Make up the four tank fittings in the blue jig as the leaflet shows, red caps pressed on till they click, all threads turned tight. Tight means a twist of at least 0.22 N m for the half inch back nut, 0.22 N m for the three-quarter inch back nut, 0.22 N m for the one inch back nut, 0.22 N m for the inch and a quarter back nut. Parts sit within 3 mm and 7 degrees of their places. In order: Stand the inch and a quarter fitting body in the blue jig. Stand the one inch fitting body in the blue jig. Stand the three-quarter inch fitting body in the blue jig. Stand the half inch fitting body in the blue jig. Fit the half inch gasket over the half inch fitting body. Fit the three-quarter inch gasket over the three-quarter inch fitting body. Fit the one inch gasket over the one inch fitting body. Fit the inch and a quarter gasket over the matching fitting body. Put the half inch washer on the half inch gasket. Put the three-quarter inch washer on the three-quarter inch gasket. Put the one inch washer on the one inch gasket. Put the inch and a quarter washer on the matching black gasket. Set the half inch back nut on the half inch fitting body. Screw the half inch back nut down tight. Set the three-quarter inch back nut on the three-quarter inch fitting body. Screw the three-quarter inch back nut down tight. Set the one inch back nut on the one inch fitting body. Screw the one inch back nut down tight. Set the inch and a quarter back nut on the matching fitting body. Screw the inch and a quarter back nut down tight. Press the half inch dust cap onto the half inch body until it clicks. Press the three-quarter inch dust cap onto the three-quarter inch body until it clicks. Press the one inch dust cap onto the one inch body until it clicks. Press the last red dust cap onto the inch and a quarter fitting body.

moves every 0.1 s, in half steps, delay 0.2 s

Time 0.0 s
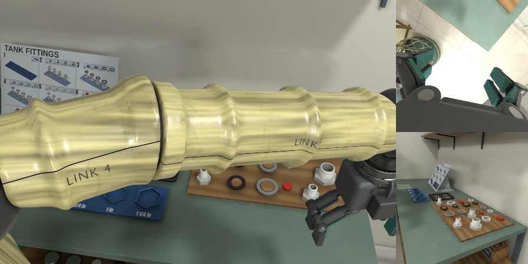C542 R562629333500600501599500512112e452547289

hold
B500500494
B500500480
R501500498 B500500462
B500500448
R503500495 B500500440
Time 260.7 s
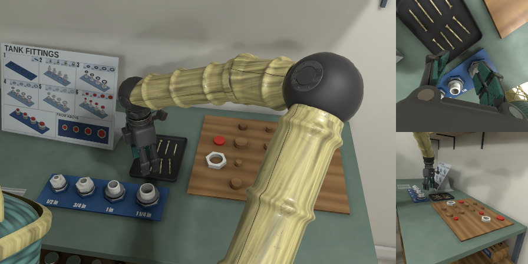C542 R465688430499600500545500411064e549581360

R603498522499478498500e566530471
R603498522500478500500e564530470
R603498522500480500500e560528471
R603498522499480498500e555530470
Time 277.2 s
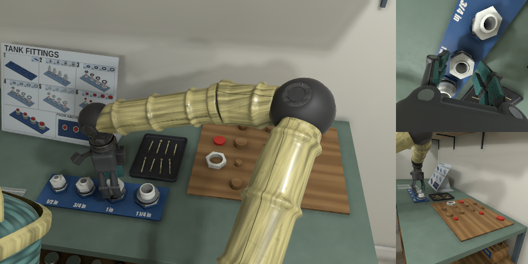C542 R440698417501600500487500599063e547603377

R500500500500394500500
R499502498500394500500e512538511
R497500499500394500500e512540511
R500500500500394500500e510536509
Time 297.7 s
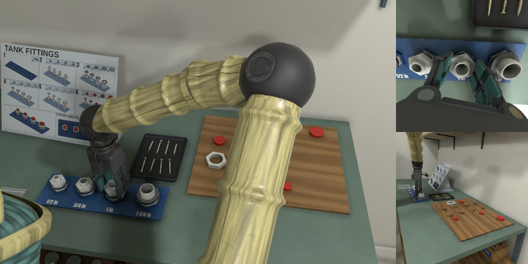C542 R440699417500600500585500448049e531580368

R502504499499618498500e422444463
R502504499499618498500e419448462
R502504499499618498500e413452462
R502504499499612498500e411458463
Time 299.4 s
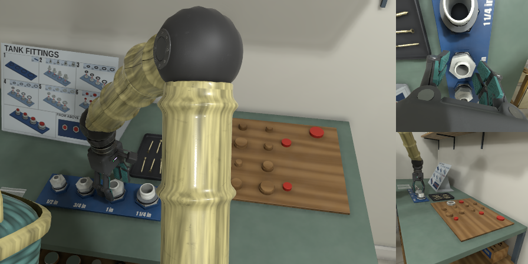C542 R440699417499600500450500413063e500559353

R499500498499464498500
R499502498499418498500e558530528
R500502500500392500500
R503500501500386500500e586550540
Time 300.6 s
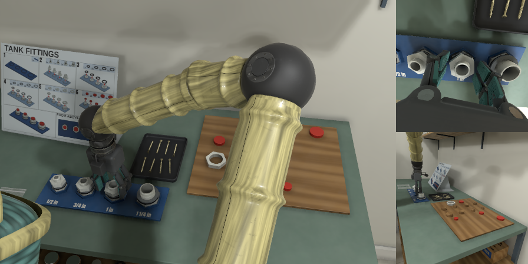C542 R440699417500600500596500472063e533582369

R500500500499390498500e535554522
R500500500500390500500
R500500500500392500500e527548518
R500500500500394500500
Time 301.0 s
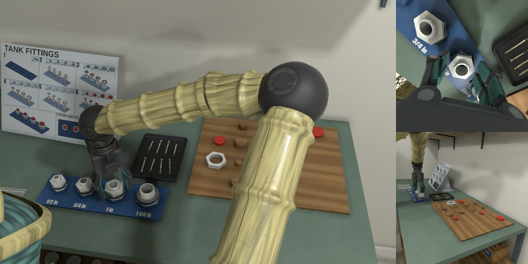C542 R440699417500600500585500552063e541594374

R500500500500394500500e522544516
R497500499500394500500e520544514
R498500501500394500500e517542513
R500500500500394500500e515540512
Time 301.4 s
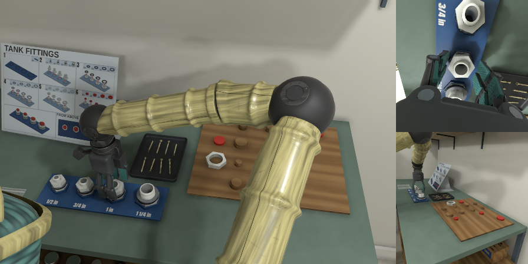C542 R440699417500600500521500598063e547603378

R500500500500396500500e514536510
R499500498500396500500e510536511
R498500501502394499500e510536511
R500500500502394499500
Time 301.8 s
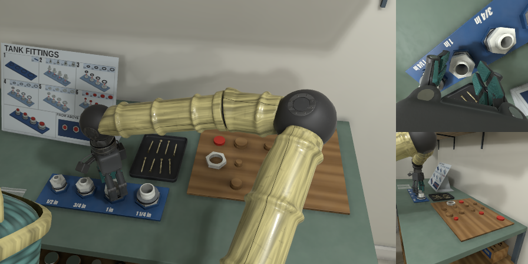C542 R440699417500600500445500584063e550612380

R500500500500396500500e509532507
R500498500499416498481
R500500500500456500500
hold
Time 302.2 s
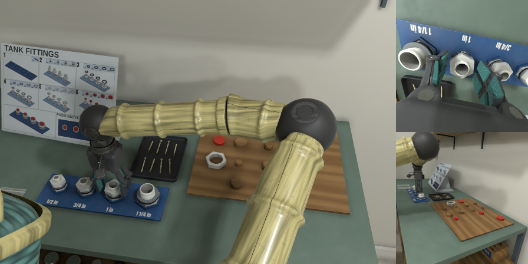C542 R440699417500600500402500520063e552619382

R499500498
hold
hold
hold
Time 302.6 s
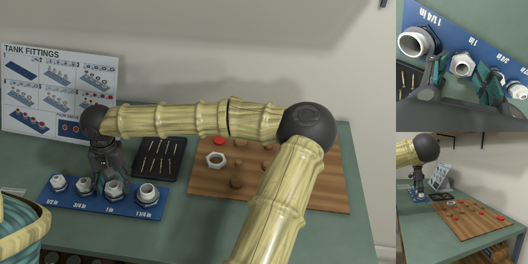C542 R440699417500600500400500500063e553620382

hold
hold
hold
R500500500500540500500e496494499
R500500500500582500500e492482496
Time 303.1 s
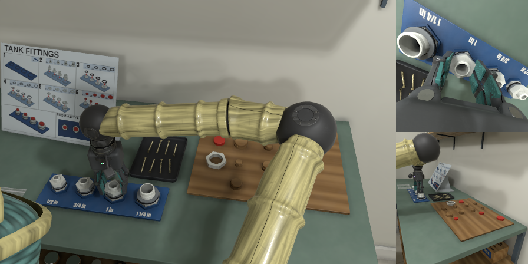C542 R440699417500600500400500500049e553620382

R498500501500598500500
R498500501500600500500e489470493
R498500501500600500500
R498500501500600500500e489468491
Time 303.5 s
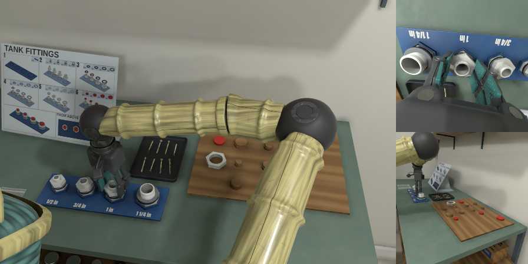C542 R440699417500600500412500547049e552616382

R498500501500600500500
R498500501500600500500e486466490
R498500501501600502500e486468490
R498502501503600501500e485464488
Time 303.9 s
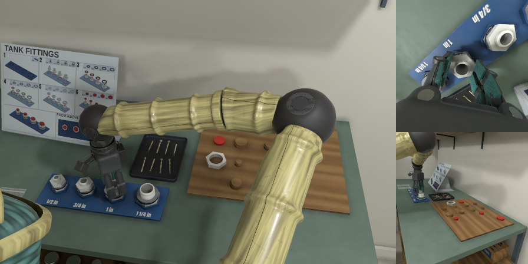C542 R440699417501600500468501595049e549609380

R496502501502600499500
R496502501500600500500e478460486
R497502503500600500500e481464488
R499502503501600502500
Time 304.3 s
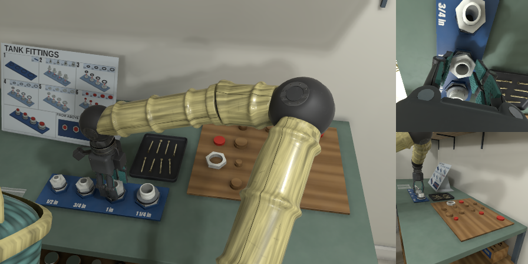C542 R440699416501600500541500591049e545601377

R499502503503600501500e473456484
R498502501502600499500
R499502503500600500500e466454480
R499502503500600500500e464456481
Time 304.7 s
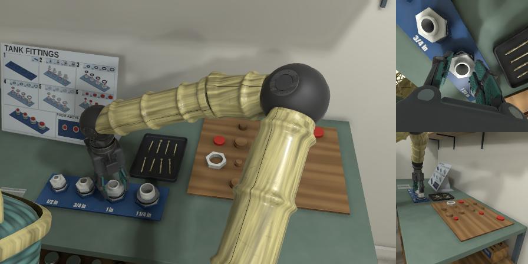C542 R440699416500600500592500539049e540592374

R499502503502598499500e459454478
R499502503502596499500
R499502503502576499500e462460481
R501502502502556499500
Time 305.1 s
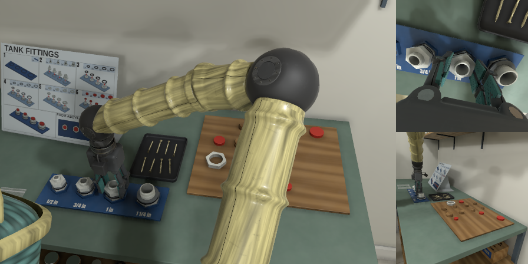C542 R440699417500600499594500466049e532582370

R501502502502546499500
R501502502502544499500e475480488
R501502502502542499500
R501502502500542500500
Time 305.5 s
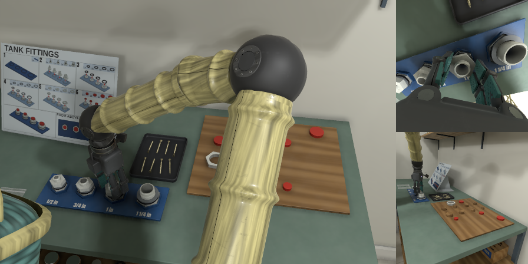C542 R440699417500600500567500426049e525575366

R500502500499544498500
R500502500501544497500e470478487
R500502500502544499500
R503502501500544500500
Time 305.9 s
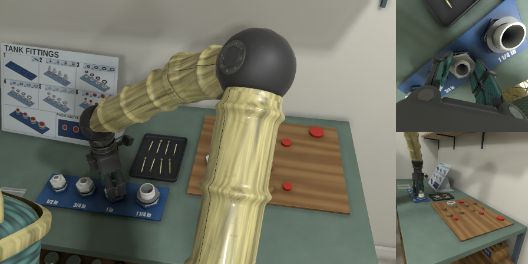C542 R440699417500600499540500408049e520570363

R503502501499544498500
R500500500500494500500e504502501
Re520512508
hold
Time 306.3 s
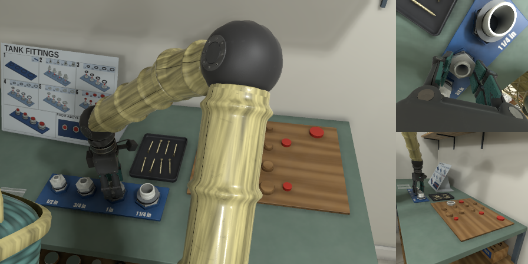C542 R440699417500600499510499401050e514566360

hold
hold
hold
R500502500500506500500
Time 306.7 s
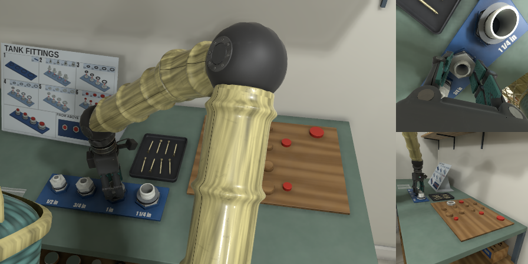C542 R440699417499600500519500402049e517568361

R500504500501510497500
R500504500501512497500
R500504500500512500500
R500504500500508500500
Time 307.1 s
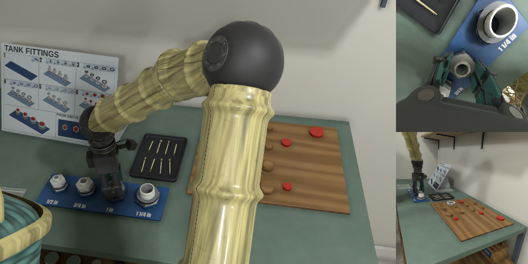C542 R440699417500600500516500401049e515567361

hold
hold
R500500500500500500500
hold
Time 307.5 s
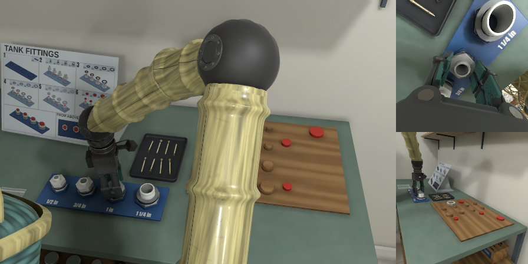C542 R439699417500600500512500401049e514566360

hold
hold
R500502500500500500516
hold
R500490500
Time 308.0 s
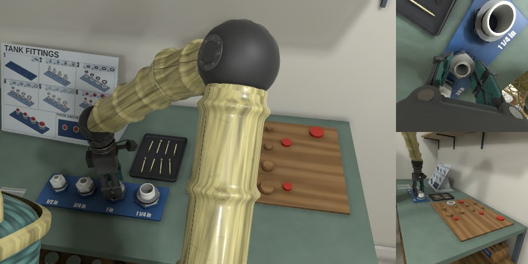C542 R440699417500600500512500401049e514566360

R500472500502500499509
R512454504502496499500
R530448513500488500500e549496481
R558460527498478501500e575512491
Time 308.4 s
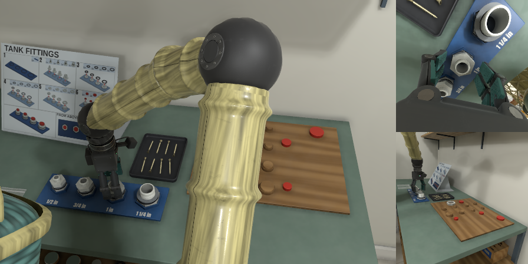C542 R440696417500600500513500401073e514565359

R580480536498470501500e586526498
R590492541500466500500e589532499
R590496541502464499500e584536498
R592500540499466498500e580536498
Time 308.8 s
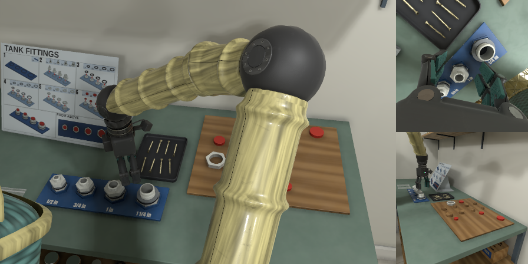C542 R454688423500600500531500405072e529567356

R592504540499468498500e573538496
R593508542500472500500e568538496
R593512542502476499500e564538495
R592518540502480499500e558538497
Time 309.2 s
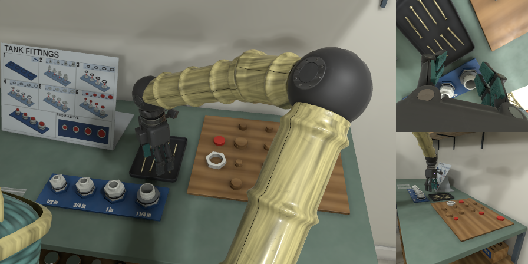C542 R474689432500600500554500416073e547575355

R593522542499484498500e552540497
R592526540499488498500e546540499
R590532539502490499500e542538498
R580530536502494499500e534532501
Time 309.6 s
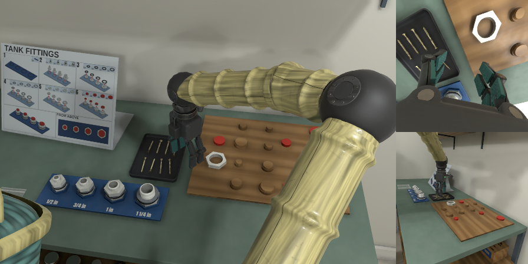C542 R495693441500600499565500424072e560584355

R565528530e527530504
R545520520
R527514512
R513504506
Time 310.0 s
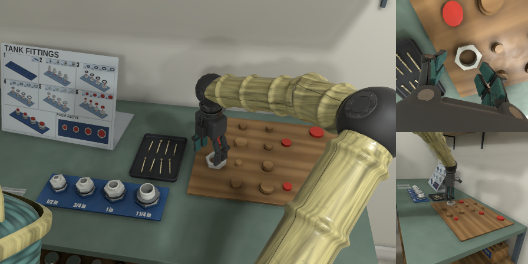C542 R511700448500600500568500426073e568592355

hold
hold
hold
hold
R501508496
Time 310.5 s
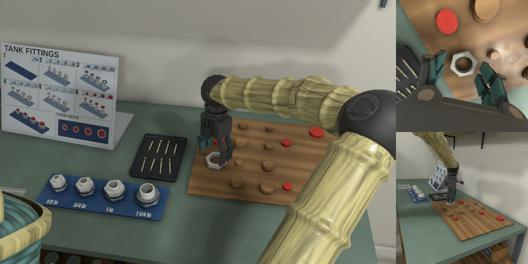C542 R514701449500600500568500426073e569593355

R502518493500498500500
R502524493
R501524497
R498514501
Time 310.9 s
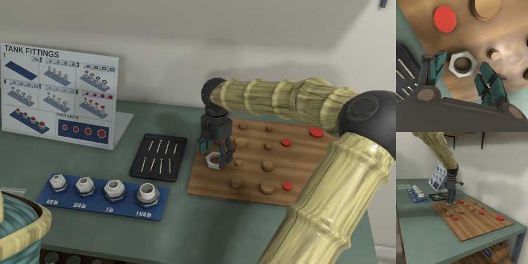C542 R514703448500600500568500427073e570594355

R498504501
hold
R499500498500500500480
hold
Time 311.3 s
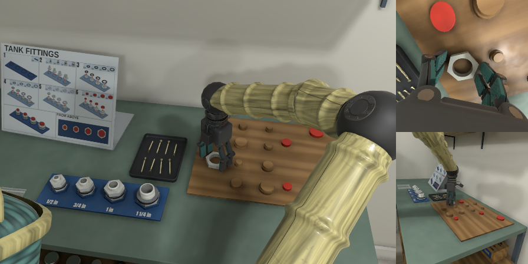C542 R514706448500600500568500427073e570594356

hold
hold
hold
hold
R500486500
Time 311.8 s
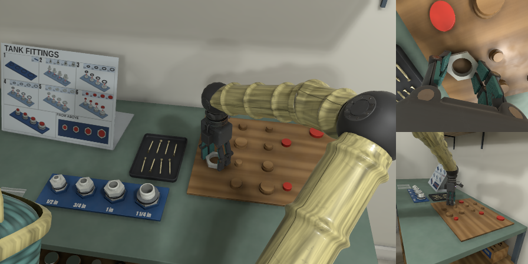C542 R514706447500600500568500427057e570594356

R497470499e505494490
R489450493500496500500e505486484
R477438483500492500500e499474479
R449448463500482500500e492470482
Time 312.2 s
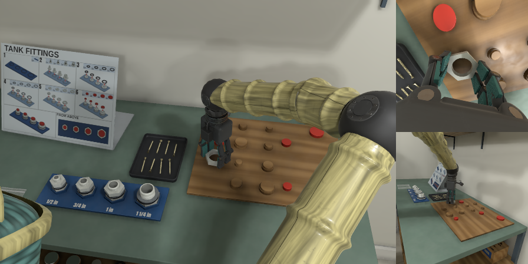C542 R514702447500600500569500427057e570594355

R424470444500472500500e485474488
R415482438499468498500e483478493
R413484437498468501500e482480498
R412488435498468501500e479480501
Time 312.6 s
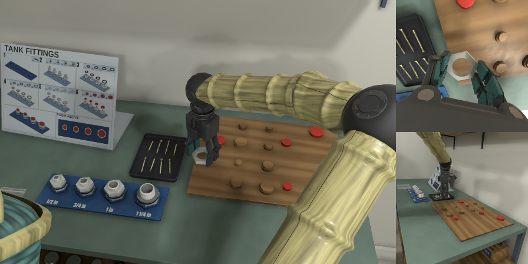C542 R501693438500600501579500439057e569588351

R411492433498466501500e477482506
R411496433498466501500e475486508
R413498437498468501500e472488512
R420502441498470501500e471490514
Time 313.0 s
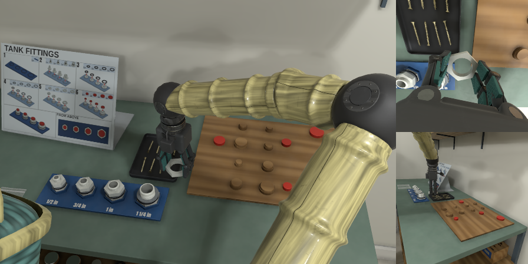C542 R482690425501600500592499460057e564583351

R432504449499474503500e473492514
R452510466499482503500e481496513
R472512480500490500500e487502513
R489510491e496504508
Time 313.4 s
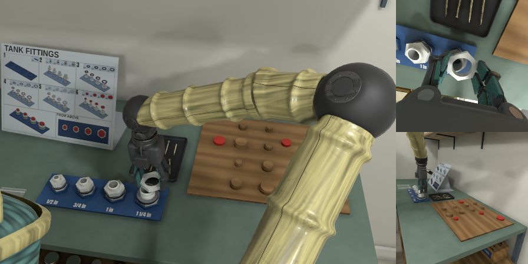C542 R466691413501600500598500480057e557580353

Re501502502
hold
hold
hold
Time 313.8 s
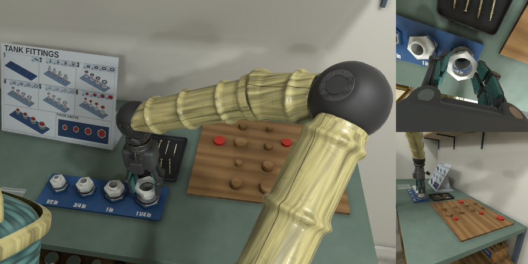C542 R464692411501600500599499483057e555581355

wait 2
R498502501
R497506503
R498508505
R498510505
R499510504501500502500
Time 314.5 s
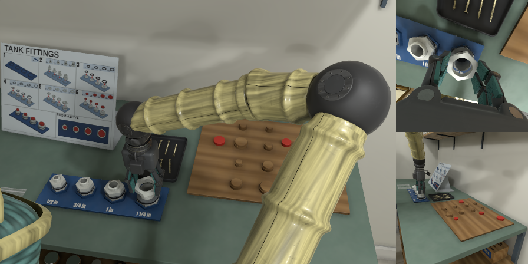C542 R464693412501600500599499483057e555581356

R501510502
R500500500500500500500
hold
hold
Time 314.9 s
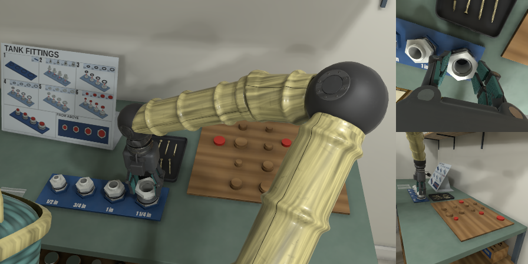C542 R464695412500600500598500483057e555582357

hold
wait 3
R500498500
hold
R500500500
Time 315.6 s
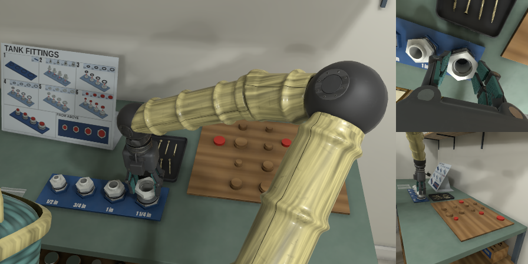C542 R464695412500600500599500483057e554581357

R500504500
R500508500
R500510500
R498510501
R498508501
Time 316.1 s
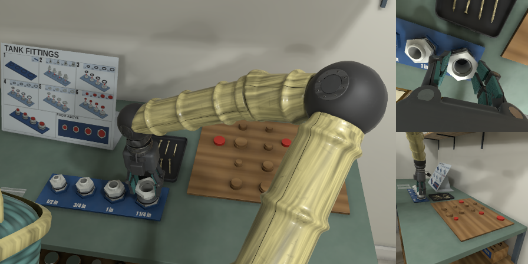C542 R464695412500600500599500483057e554582357

R500508500
R500508500
R500508500
R500500500
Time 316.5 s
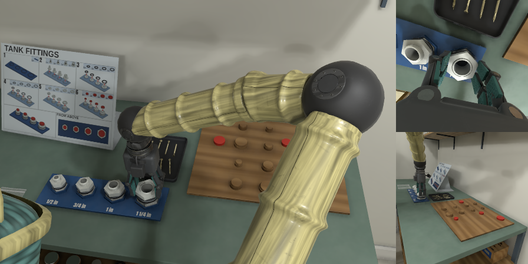C542 R464697412500600500599500483058e554582358

hold
hold
hold
hold
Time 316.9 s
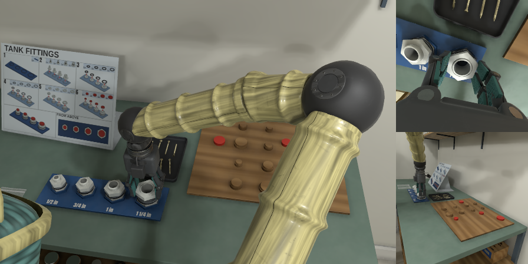C542 R464698412500600500599500483057e554582358

hold
R498500501500546500500
R498500501500594500500e459456485
R498500501500612500500
R499502503500612500500e440444479
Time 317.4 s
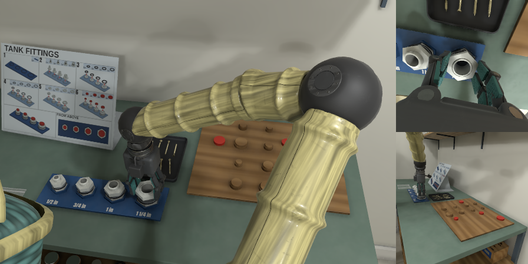C542 R464698412500600500592500461057e552580357

R499502503500612500500e433446479
R498502501500612500500
R498502501500612500500e419448475
R498502501500612500500e418452477
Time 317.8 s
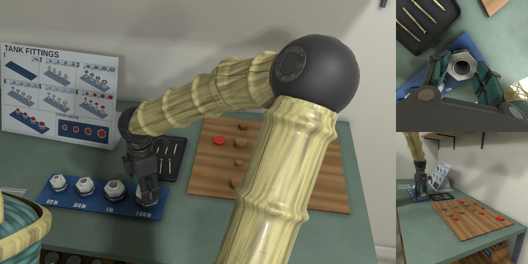C542 R464698412500600500531500405057e539568352

R501502502500612500500e411456476
R501502502499608498500e405458476
R500504500499592498500e385460472
R500504500499576498500e357460465
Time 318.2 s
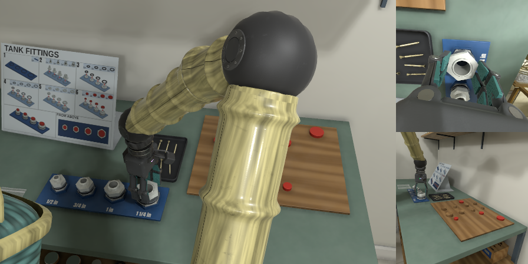C542 R464698413499600500450500413057e521557347

R500504500499568498500e339470462
R501504502501548497500e376484473
R501504502501520497500
R501504502500504500500
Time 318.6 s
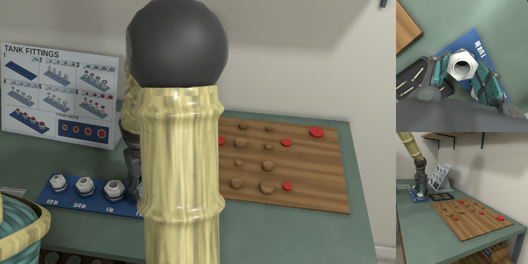C542 R464697413499600500411499454057e493549339

hold
hold
R498500501500500500500
hold
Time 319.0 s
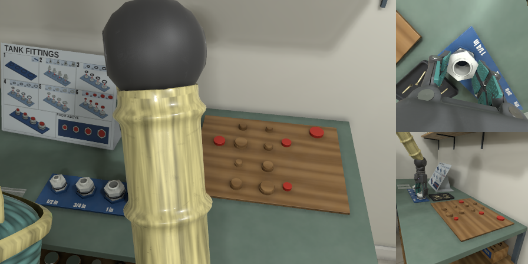C542 R464697413499600500409499458057e487549338

hold
hold
hold
R500500500500500500500
hold
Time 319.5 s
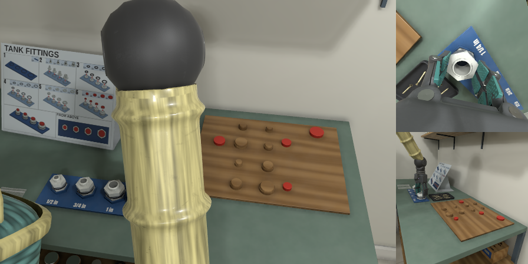C542 R464697413499600500409499459057e487549338

hold
hold
R500500500500500500515
hold
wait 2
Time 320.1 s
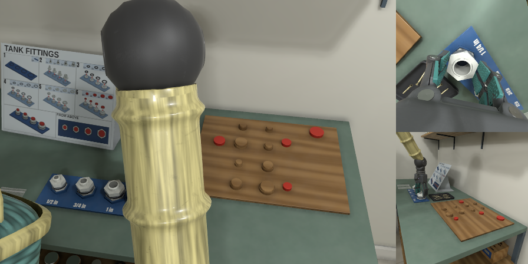C542 R464697413499600500409499459070e487548338

R500500500500484500500
R499502498499442498500
R501504497500404500500e577512520
R500502500500390500500e600518525
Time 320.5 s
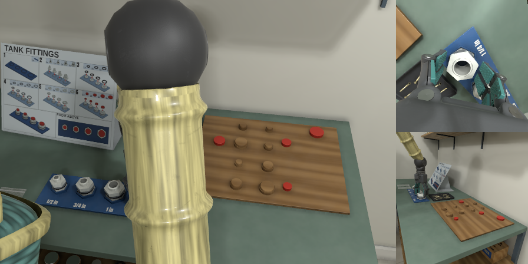C542 R464697413500600500414500450073e488549338

R500500500500390500500
R498498501501390502500e598528526
R498498501501388502500
R503500501500390500500e596540528
